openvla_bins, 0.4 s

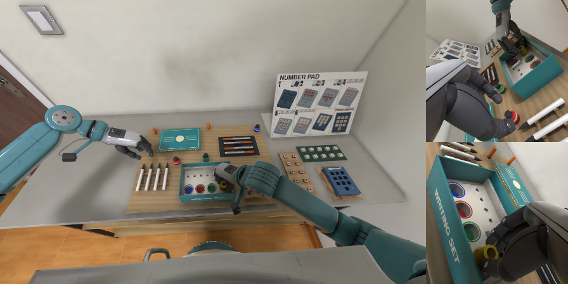R 41 154 551, 0 63 78, -63 -61 49, 18, tips 15 28 124, 24 61 125, 6 61 125. L -243 47 523, 20 59 78, -97 22 8, 17, tips 15 -25 125, 15 -70 125, 6 -43 74. Base. Camera 1391, 0 -62 -78

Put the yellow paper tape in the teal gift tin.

128 135 137 128 128 128 9 128 128 128 128 128 128 128 128 128 128 128 128 128 128 128 45 128 128 128 128 128 128 128 128 128 128 128 128
